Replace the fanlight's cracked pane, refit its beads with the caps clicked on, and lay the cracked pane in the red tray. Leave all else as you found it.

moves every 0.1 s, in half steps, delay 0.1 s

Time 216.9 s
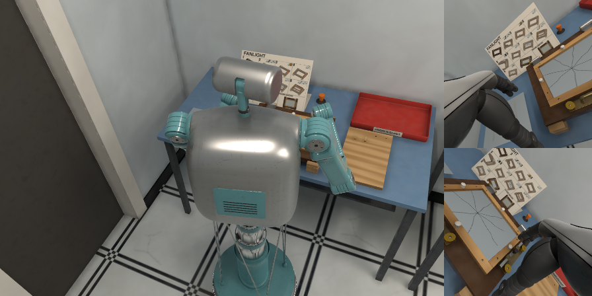C546 R576792551500600500518500598096t515488623i521606624m504606625e588787472 L493782573500600500482500402096t515512623i521394624m504394625e450787520

hold
B504501494
B515505480
B529509462
B540512448
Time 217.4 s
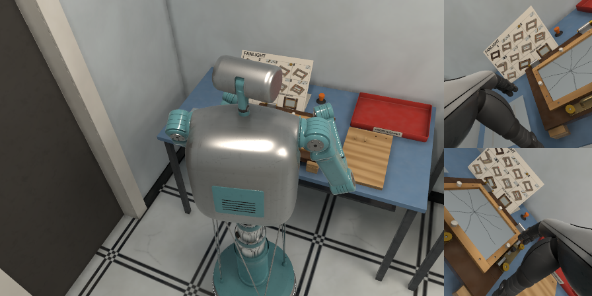C546 R579792551500600500522500598096t515488623i521606624m504606625e588787472 L497782576500600500478500402096t515512623i521394624m504394625e450787524

B545513441
B545513441
B539511448
B528508462
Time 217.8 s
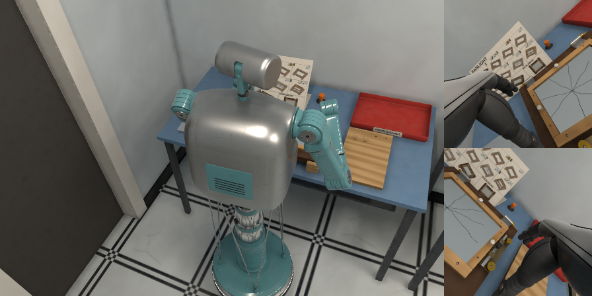C546 R590792557500600500538500592096t515488623i521606624m504606625e585787476 L514783595500600500462500408096t515512623i521394624m504394625e459787550

B514504481
hold
hold
hold
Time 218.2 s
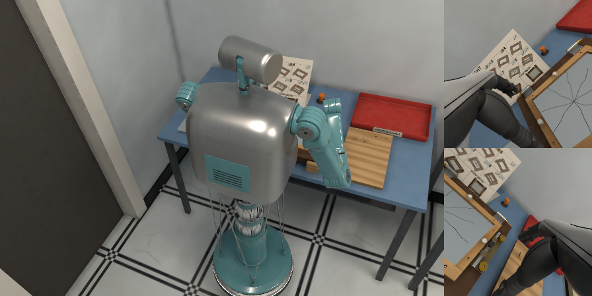C546 R594792557500600500543500590096t515488623i521606624m504606625e585787478 L520782600500600500457500410096t515512623i521394624m504394625e464787560

hold
hold
hold
hold
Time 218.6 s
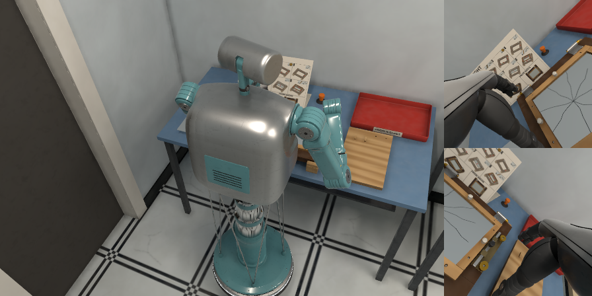C546 R594792557500600500543500590096t515488623i521606624m504606625e585787477 L520782599500600500457500410096t515512623i521394624m504394625e464787560

hold
Ri501500500
Ri502500500m501500500
Ri502500500m502500500
Rm502500500
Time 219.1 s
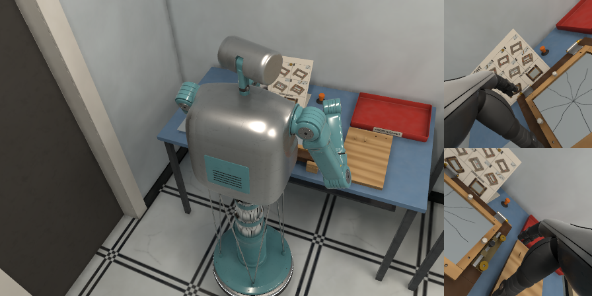C546 R594792557500600500543500590096t515488623i523605624m505606625e585787477 L520782599500600500457500410096t515512623i521394624m504394625e464787560

hold
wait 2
R496512516t500501500i501497501m500499500 L481498508
R492526533t500506501i501490501m500493500 L460498520
R486540555t500511501i500486501m500488500 L432498533e436500531
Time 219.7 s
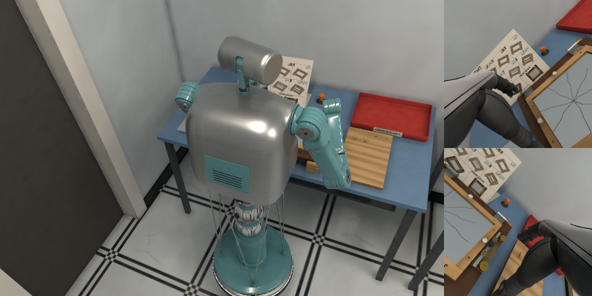C546 R594793558500600500543500590096t515488623i524605624m506606625e585787478 L519782600500600500457500410096t515512623i521394624m504394625e463787560

R483552571t500515501i500488500m500488500 L413498541e404492550
R480558578t500513500i500489500m500488500 L403494546e401490540
R482556577t500512500i500489500m500488500 L400494548e416494517
R486544559t500513500i500489500m500488500 L401496546
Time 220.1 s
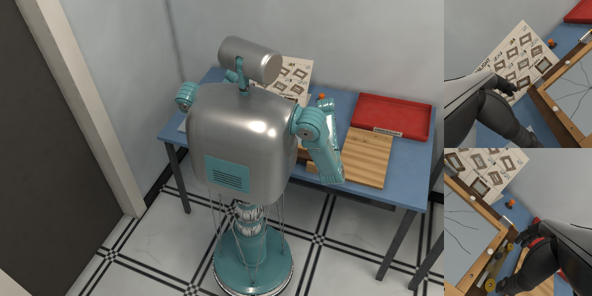C546 R590803571500600499543501590072t515503624i524589626m506592625e581789486 L502782608500600500457500410096t515512623i521394624m504394625e446787567

R490532541502498500500t500513500i500489500m500488500 L403496546
R496516522t500511500i500488500m500488500 L401494546
Rt500509500i500494500m500488500 L400496548
R500500500t500503500i500494500m500495500 L400496548e414476499
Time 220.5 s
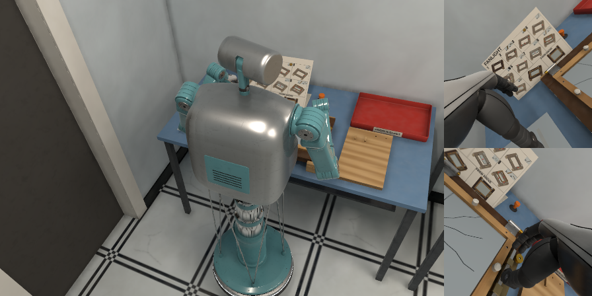C546 R588810581500600500542500591043t515518624i524575626m506577625e578789492 L481781618500600500457500410096t515512623i521394624m504394625e431785567

Rt500503500m500496500 L401496546e414470499
Rt500500499i500499500m500499500 L401494546
Rt500504499i500498499m500496499 L403496546
Rt500501500i500499500m500499500 L403496546
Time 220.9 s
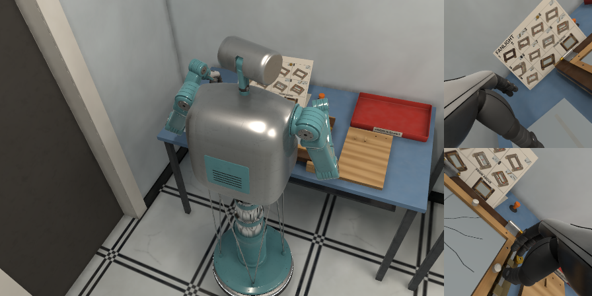C546 R588810581500600500542500591032t515522624i524569626m506570625e578790491 L461780627500600500457500410096t515512623i521394624m504394625e415780567

Rt500502500i500498500m500499500 L407496544
Rt500506499i500497499m500497499 L426496534
Rt500501500i500501500m500501500 L449498525
Rm500501500 L474498513
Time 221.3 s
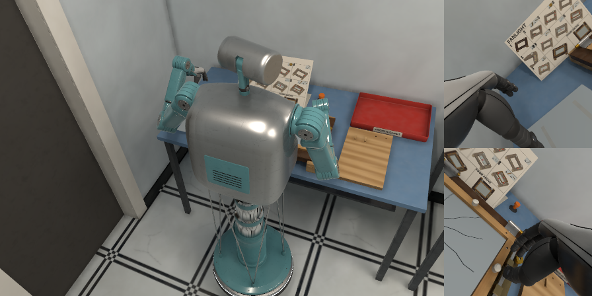C546 R588810581500600500542500591027t515525624i524567625m506568625e578790491 L442779636500600500457500410096t515512623i521394624m504394625e407776566

hold
L500500500
hold
hold
hold
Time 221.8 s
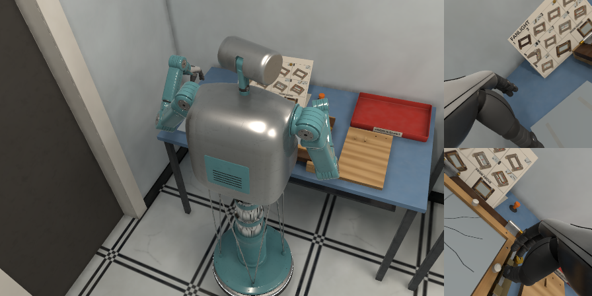C546 R588810581500600500542500591028t515525624i524569625m506569625e578790491 L439779638500600500457500410096t515512623i521394624m504394625e406775566

R500520500
R500542500
R500560500
R500562500
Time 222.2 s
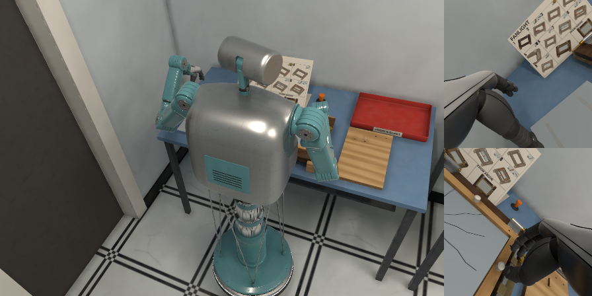C546 R588815581500600500542500591028t515525624i524569625m506569625e577790490 L439779638500600500457500410096t515512623i521394624m504394625e406775566

R500550500
R498534498
R500518500
R500506500
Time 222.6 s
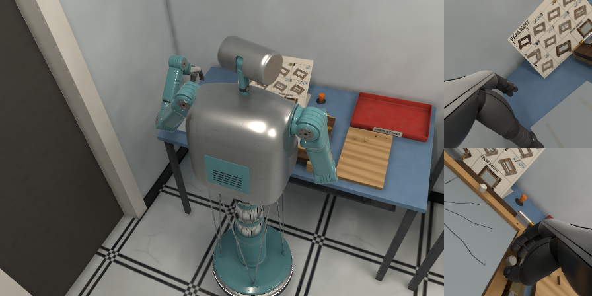C546 R588825581500600500542500591028t515525624i524569625m506569625e575791487 L439779638500600500457500410096t515512623i521394624m504394625e406775566

R500500500
Rt500501500i500497500m500498500
Rt500504500i500495500m500496500
Ri500495500m500496500
Ri500495500m500496500
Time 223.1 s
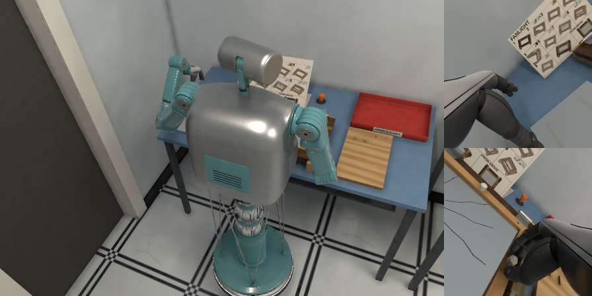C546 R588825581500600500542500591025t515526624i524566625m506567625e575791487 L439779638500600500457500410096t515512623i521394624m504394625e406775566

Rt500503500i500495500m500496500
Ri500495500m500496500
Rt500503501i500494500m500496501
Rt500503500i500494500m500496500
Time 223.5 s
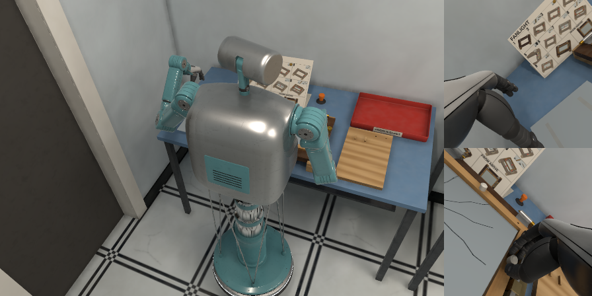C546 R588825581500600500542500591016t515530624i524560626m506562625e575791487 L439779638500600500457500410096t515512623i521394624m504394625e406775566

Rt500504500i500494500m500495500
Rt500501500i500499500m500494500
Rt500503499i499496498m500499499
Rt501511497i498493497m500497497
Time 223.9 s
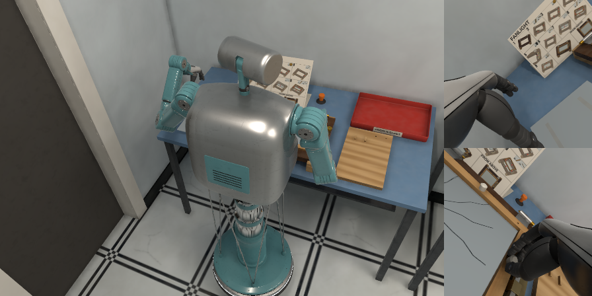C546 R588825581500600500542500591010t515531625i525557626m506558626e575791487 L439779638500600500457500410096t515512623i521394624m504394625e406775566

Rt501514496i498491497m500495497
hold
Rm500494498
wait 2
R500494500 L488508483
R500486500 L474516465
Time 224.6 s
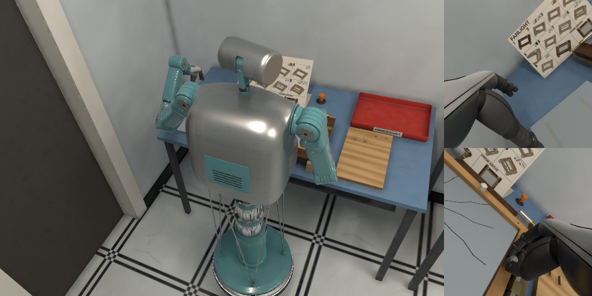C546 R588825581500600500542500591008t516533624i524555626m506558625e575791487 L439779638500600500457500410096t515512623i521394624m504394625e406775566

R500478500 L458524443
R500468500t501514495m499493496 L445530428e491526411
R500452498t501512496i498493497m499494497 L438536417e497526397
R507436495 L437538415
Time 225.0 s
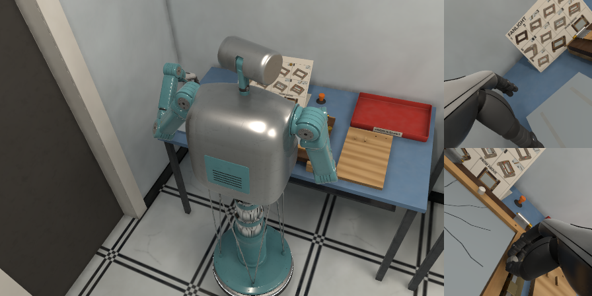C546 R588821581500600500542500591008t515533624i524555626m506558625e576791488 L431783627500600500457500410096t515512623i521394624m504394625e404779553

R531454469 L439538415
R554490441 L438536417
R570518423t502514495m500494497 L439536415
R573528419t502513496 L437536415
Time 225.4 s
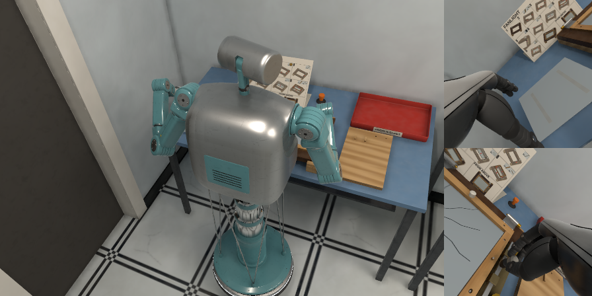C546 R594813575500600500542500591008t515533624i524555625m506557625e580789484 L418791610500600500457501410096t515512623i521394624m504394625e405782530

R573532419t502515495i498492497m500493497 L438538417e526494410
R573532421t502516495i498491497 L442536423e528492421
R575534421t502517494m500492496 L454528439
R573536421 L466518456
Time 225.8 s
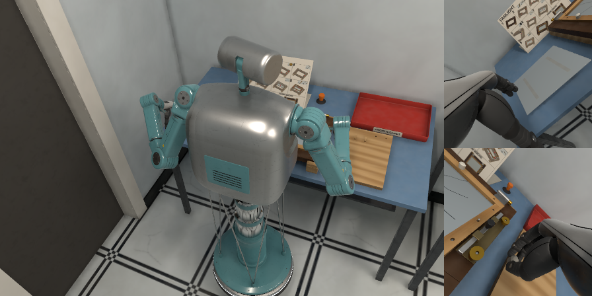C546 R609819558500600500542500591007t516534624i524555625m506558625e586785466 L405798593500600500457501410096t515512623i521394624m504394625e410781511

R566546429 L482510478
R554558443498502498500
R532568467 L500500500
R511568487
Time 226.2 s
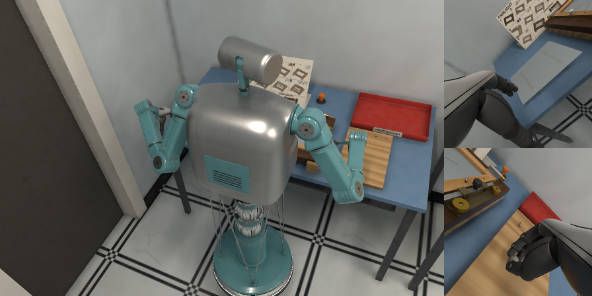C546 R623828543500600500542500591007t516534624i525555626m506558625e588779454 L401801587500600500457500410096t515512623i521394624m504394625e411779505

R500554498500500500500
R498536502t501511497i498493498m500494498
R500518500
R500508500m500494497
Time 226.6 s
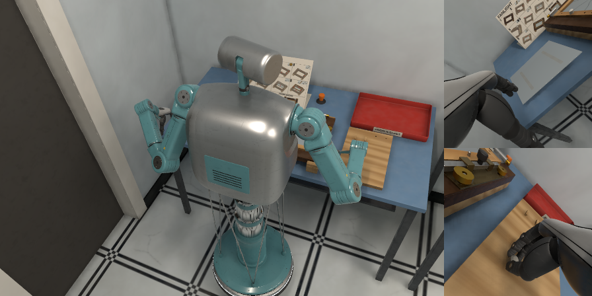C546 R624840542500600500543500590007t516534624i525555626m506558625e586780454 L401801587500600500457500410096t515512623i521394624m504394625e411779505

hold
hold
Rt501510497i498496498m500496498
Rt500503499i499499499m500499499
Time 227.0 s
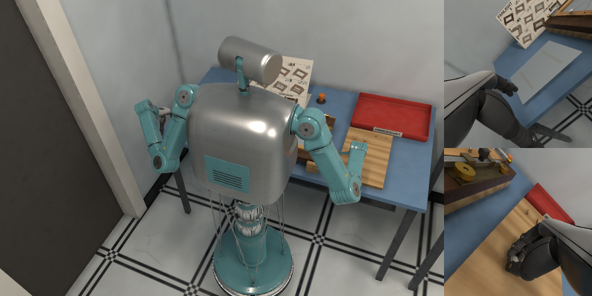C546 R624841542500600500543500590008t515533624i525554626m506557625e586781455 L401801587500600500457500410096t515512623i521394624m504394625e411779505

Rt500499500i500501500m500501500
Rt500499500i500501500m500501500
Rt500498500i500502500m500502500
Rt500498500i500502500m500502500
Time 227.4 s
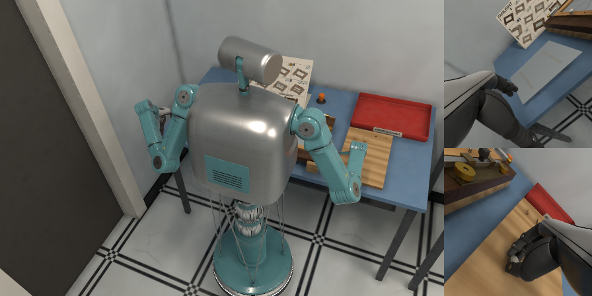C546 R624841542500600500543500590011t515531624i525556626m506559625e586781455 L401801587500600500457500410096t515512623i521394624m504394625e411779505

Rt500494500i500507500m500506500
Rt500492500i500513500m500509500
Rt500495500i499511500m500507500
Rt500499500
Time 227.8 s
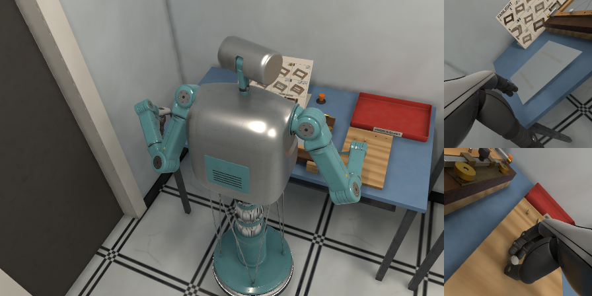C546 R624841542500600500543500590022t515526624i525563626m506565625e586781455 L401801587500600500457500410096t515512623i521394624m504394625e411779505

hold
hold
R500498500
R500486500
R500470500500498500500
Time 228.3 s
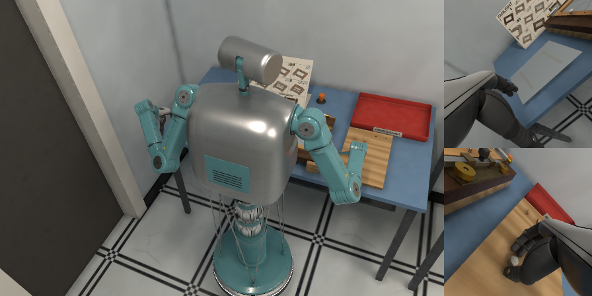C546 R624841542500600500543500590029t515525624i524569626m506568625e586781455 L401801587500600500457500410096t515512623i521394624m504394625e411779505

R500450500500494500500
R498438500500486500500i500499499
R483436506500476500500
R465444512500468500500
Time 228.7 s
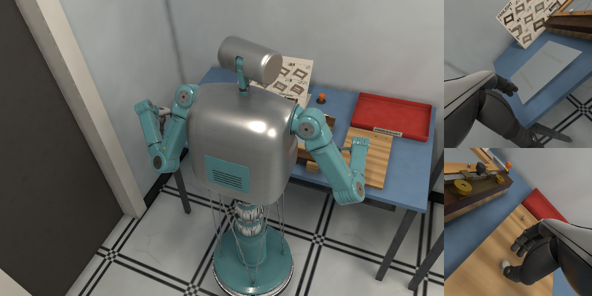C546 R624831542500600500538500592029t515525624i524569626m506568625e590777452 L401801587500600500457500410096t515512623i521394624m504394625e411779505

R444456520500464502500
R431466527500462502500
R426470530500462500500
R424470530500464500500e516500522
